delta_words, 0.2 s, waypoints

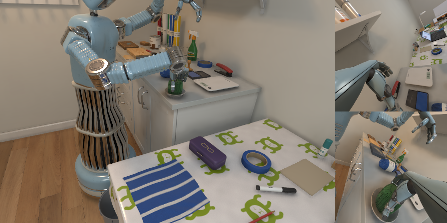R 51 378 919, -4 100 3, 22 -2 98, 75, tips 16 43 128, 25 134 127, 6 135 127, -11 129 122, -27 131 106. L 116 98 1255, 0 100 0, -95 0 32, 108, tips 16 -23 126, 25 -155 127, 7 -155 127, -11 -156 122, -28 -156 103. Camera 1334, 2 50 87, 100 -4 0

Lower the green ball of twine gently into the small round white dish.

R up 3 tipaway 0 open 31t500485500i500517500m500519500r500524500l500522499 L right 0
